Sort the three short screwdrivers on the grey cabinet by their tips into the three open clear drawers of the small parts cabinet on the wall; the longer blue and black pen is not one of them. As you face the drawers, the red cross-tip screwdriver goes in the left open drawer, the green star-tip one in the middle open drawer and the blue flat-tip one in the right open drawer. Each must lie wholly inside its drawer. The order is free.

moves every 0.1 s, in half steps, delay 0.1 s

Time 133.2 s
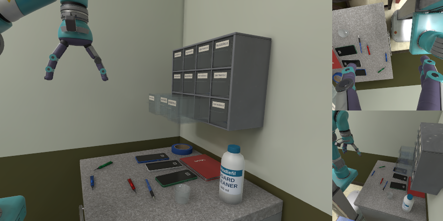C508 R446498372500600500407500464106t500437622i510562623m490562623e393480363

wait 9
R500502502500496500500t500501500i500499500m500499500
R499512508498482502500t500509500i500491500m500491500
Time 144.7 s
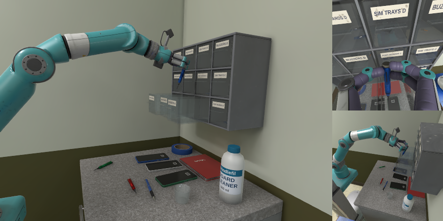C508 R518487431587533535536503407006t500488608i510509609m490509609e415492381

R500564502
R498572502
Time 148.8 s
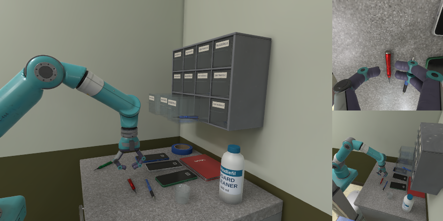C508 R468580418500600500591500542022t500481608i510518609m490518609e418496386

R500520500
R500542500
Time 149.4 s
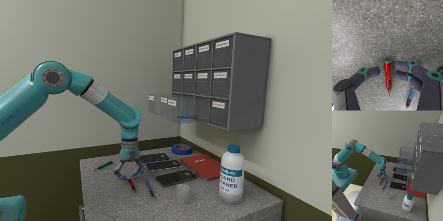C508 R469592418499600500591500541022t500481608i510518609m490518609e422501388

R500514500
hold
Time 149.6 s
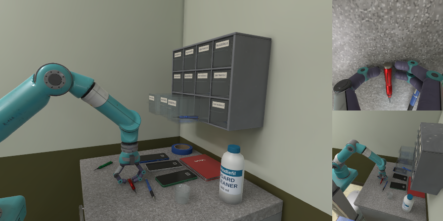C508 R468594418500600500591500541022t500481608i510517609m490518609e422501388

hold
Rt500505500i500495500m500495500
hold
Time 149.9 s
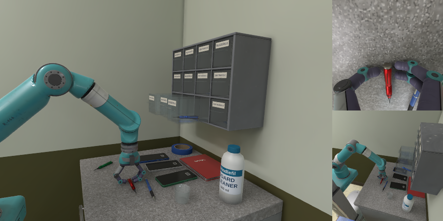C508 R468594418500600500591500542021t500481608i510517609m490517609e422501388

hold
Rt500503500i500495500m500496500
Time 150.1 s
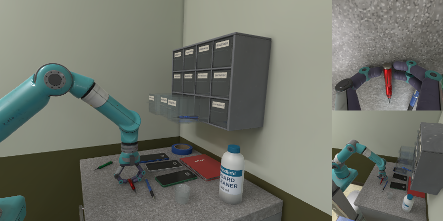C508 R469594418500600500591500542016t500485608i510515609m490515609e422501388

Rm500496501
Rt500503501i500496501m500496501
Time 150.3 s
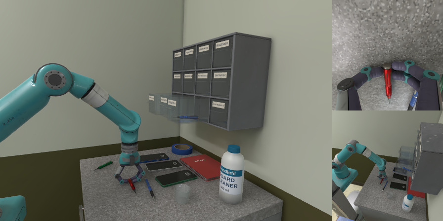C508 R469594418500600500591500541012t500486608i510512609m490513609e422501388

Rt500500499i500499500m500499500
Rt500503497i500497498m500497498
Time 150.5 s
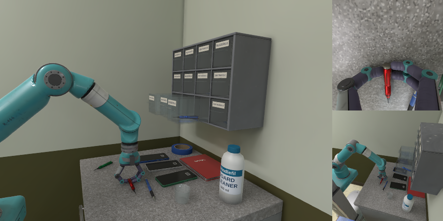C508 R469594418500600500591500541010t500487608i510511609m490511609e422501388

Rt500506495i500495496m500495496
Rt500508496i500494497m500494497
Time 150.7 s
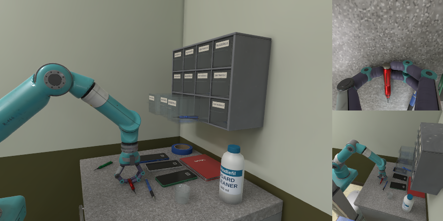C508 R469594418500600500591500542009t500487607i510510608m490511608e422501388

Rt500508496i500493497m500493497
Rt500507497
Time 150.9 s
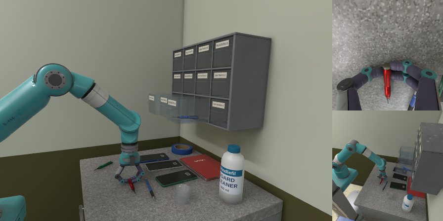C508 R469594418500600500591500541008t500488606i510510608m490510608e422501389

Rt500507497
hold
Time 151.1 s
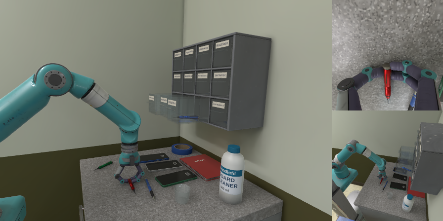C508 R469594418500600500591500541007t500488606i510509608m490510608e422501388

hold
hold
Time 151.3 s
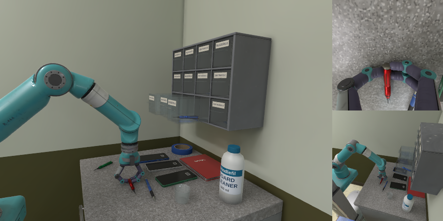C508 R468594418500600500591500541007t500488607i510509608m490510608e422501388

R500486500
R500468502500502498500
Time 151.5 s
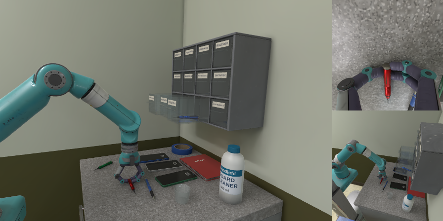C508 R468594418500600500591500541007t500488607i510509608m490510608e422501388

R504444512503510493500
R507424521506520487500
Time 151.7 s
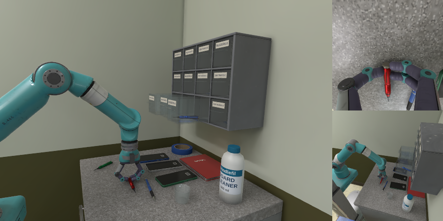C508 R469591418500600500591500541007t500488607i510509608m490509608e421500388

R511408531509530480500
R512398537513536478500
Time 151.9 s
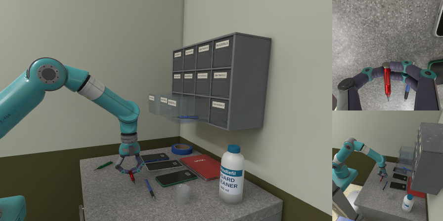C508 R469583420505600502594495535007t500488607i510509608m490509608e418497387

R512394541516542475500
R515394542518544473500
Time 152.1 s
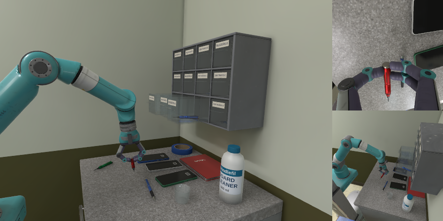C508 R471570425516599506597483518007t500488607i510509608m490509608e411491385

R515396542522546472500
R515396544524548472500
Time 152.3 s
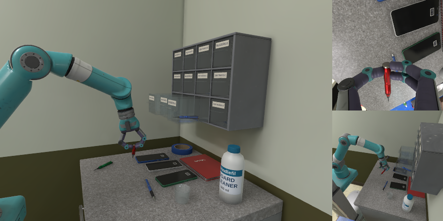C508 R472561429524597509597476505007t500488607i510509608m490509608e408490385

R515396544528548469500
R515396546530546469500
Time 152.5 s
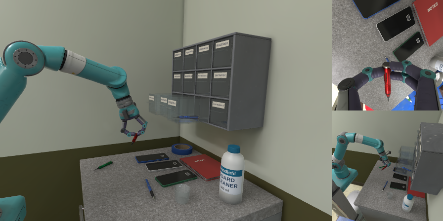C508 R475547434538592513591464481007t500488607i510509608m490509608e403487384

R515396546534544469500
R517398546538544470500
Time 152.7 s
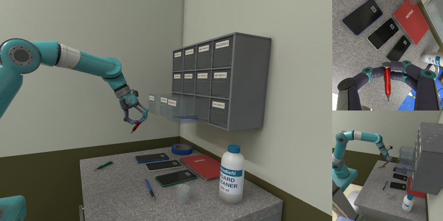C508 R476536439551585515582458462007t500488607i510509608m490509608e400486384

R517398546542542469500
R519400548542540469500
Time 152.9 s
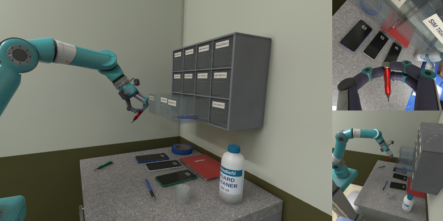C508 R478525444562576518570456443007t500488607i510509608m490509608e399486386

R522402549543538467500
R524402551547536466500
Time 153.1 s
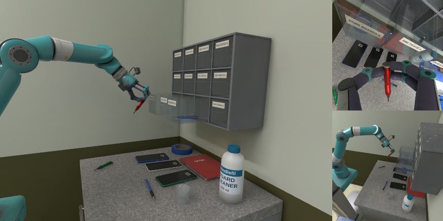C508 R480517448570569519560458432007t500488607i510509608m490509608e399487387

R524406553549532466500
R529412554549528466500
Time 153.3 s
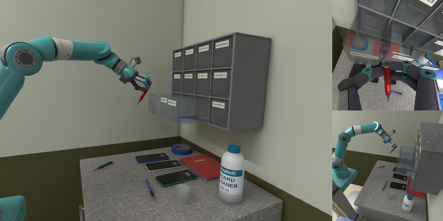C508 R483503455582553520542467415007t500488607i510509608m490509608e399490393

R533426554549524464500
R536440551547520464500
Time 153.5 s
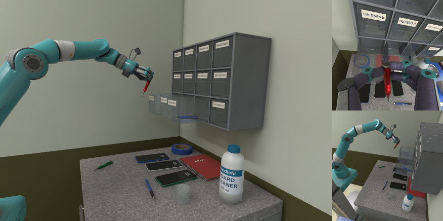C508 R486494460590540520530479407007t500488607i510509608m490509608e401494398

R536462547543514467500
R534482539536510472500
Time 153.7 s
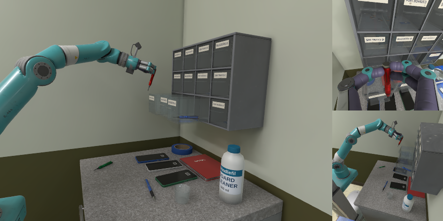C508 R489489464594529519523489403007t500488607i510509608m490509608e403496401

R522494525522506483500
hold
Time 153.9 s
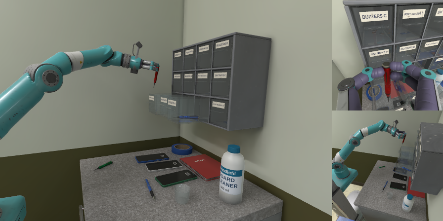C508 R492486468597517519519501402007t500488607i510509608m490509608e405501406

hold
hold
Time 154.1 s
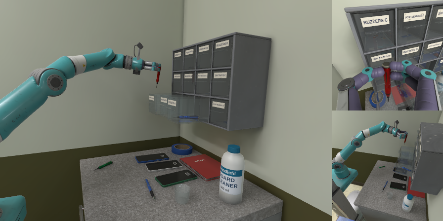C508 R493486469598513518518504402007t500488607i510509608m490509608e406503407

Rt500508496i500493496m500494498
hold
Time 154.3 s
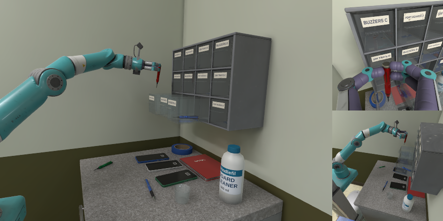C508 R493486469598513518518504402007t500488607i510509608m490509608e406503407

R504512501498500502500
R509534505493500509500
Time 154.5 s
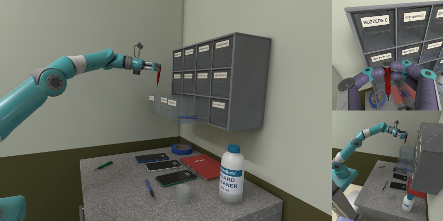C508 R493486469597513518518504402007t500488608i510509609m490509609e406503407

R513556506492500513500
R513570506492500515500
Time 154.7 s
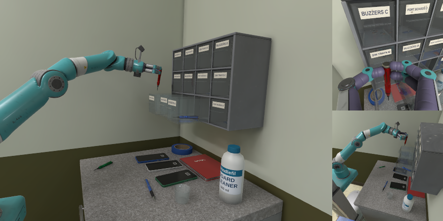C508 R495493470597519518518501402007t500488608i510509609m490509609e407505408

R513574504493500517500
R513572506491500518500
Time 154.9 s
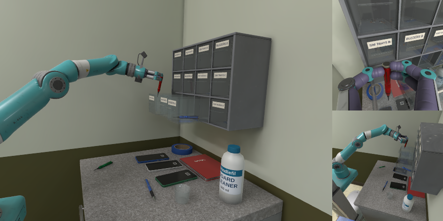C508 R496501471595525517518499402007t500488608i510509609m490509609e408506408

R511562506492500515500
R507548503496500511500
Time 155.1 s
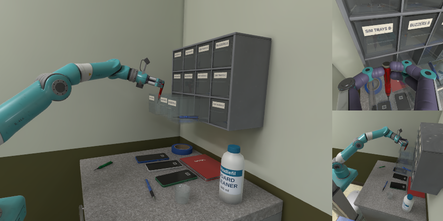C508 R498508472594531516518497402007t500488608i510509609m490509609e409508410

R502532500
R500520500
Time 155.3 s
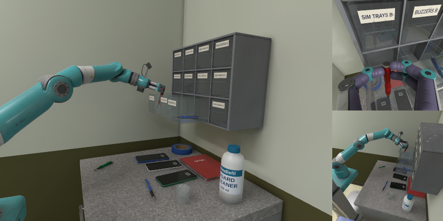C508 R498512472593533516518497402007t500488608i510509609m490509609e409508409

R500512500
hold
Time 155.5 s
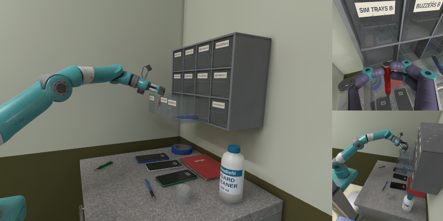C508 R498513472593533516518497402007t500488608i510509609m490509609e409508409

hold
hold
R500500500t500506497i500494497m500495498
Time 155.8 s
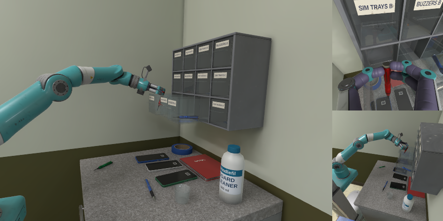C508 R498513472593533516518497402007t500488608i510509609m490509609e409507409

R500502500t500502499i500498499m500498499
Rt500499500i500501500m500501500
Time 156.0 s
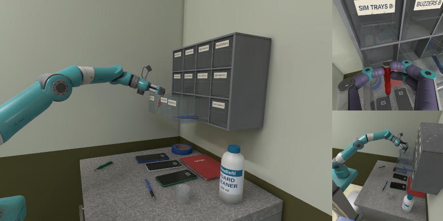C508 R498513472593533516518497402007t500488608i510509609m490509609e409507409

R498498500t500498500i500502500m500502500
R493480497t500496500i500504500m500504500
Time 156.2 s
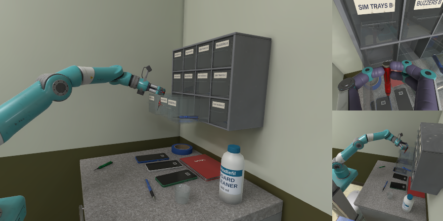C508 R498513472593533516518497402007t500488608i510510609m490510609e409507409

R483462493498498502500t500495500i500505500m500505500
R466460487495496509500t500495500i500506500m500506500
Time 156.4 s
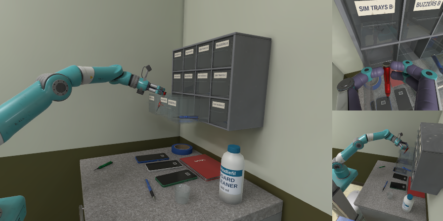C508 R497512471593533516518497402010t500486608i510511609m490511609e409507409

R451468483490494516500i500505500
R436486479485490523500
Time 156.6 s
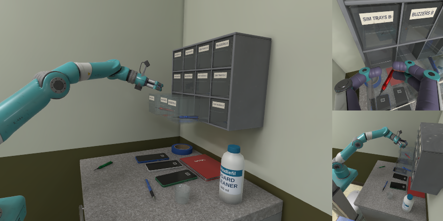C508 R494508470592535517519496402017t500483608i510514609m490514609e407504407

R428504477482486527500
R425526475479484532500
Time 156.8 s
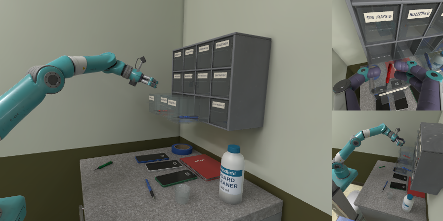C508 R486506468587545518524492403021t500482608i510517609m490517609e402497402

R428546479477484536500
R431566482476482538500
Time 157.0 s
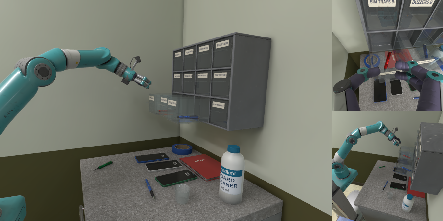C508 R480508465582553519530488405022t500481608i510517609m490517609e400495400

R435578484476480538500
R439588485476478538500
